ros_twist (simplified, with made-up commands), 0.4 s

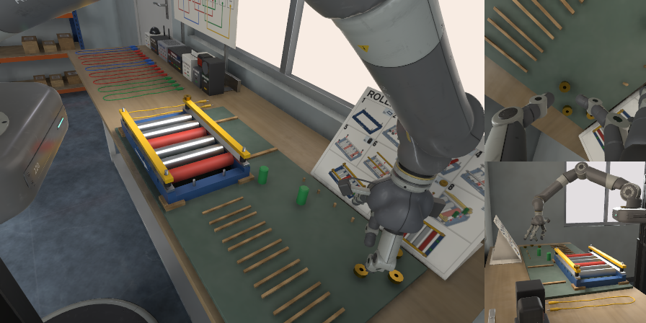R 710 -109 911, 0 0 -100, 51 86 0, 38, tips 0 -32 176, 30 124 157, 0 29 178, -30 123 159. Base. Camera 341 -391 1363, 24 78 -58, 97 -24 8

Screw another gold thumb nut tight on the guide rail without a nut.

twist: {linear: {x: -0.002, y: -0.002, z: -0.066}, angular: {x: 0.00, y: 0.00, z: 0.03}}
gripper: {position: 0.038}
thumb: {thumb_x: 0.000, thumb_y: 0.000, thumb_z: 0.000}
index: {index_x: 0.000, index_y: 0.000, index_z: 0.000}
middle: {middle_x: 0.000, middle_y: 0.000, middle_z: 0.000}
ring: {ring_x: 0.000, ring_y: 0.000, ring_z: 0.000}
cmd_vel: {linear: {x: 0.000, y: 0.000}, angular: {z: 0.000}}
